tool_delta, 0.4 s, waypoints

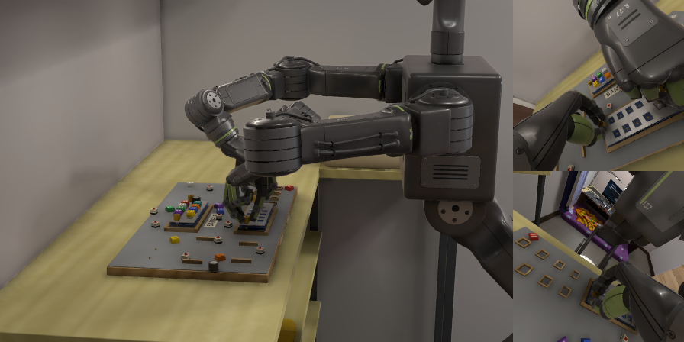R -5 527 1775, 0 100 0, 98 0 -17, 8, tips 16 37 123, 23 60 124, 6 60 123, -10 40 62, -21 40 56. L -20 525 1640, 0 100 1, 100 0 -9, 8, tips 15 -35 125, 23 -59 125, 6 -58 126, -10 -40 66, -21 -39 59. Base. Camera 581, 0 26 97, 100 0 0

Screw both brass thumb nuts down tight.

R500501501500501543492t500507498i500497499m500497500r500501495l500500497 L500500502499499542492t501492498i500504499m500504499r500500500l499500499 B500500500
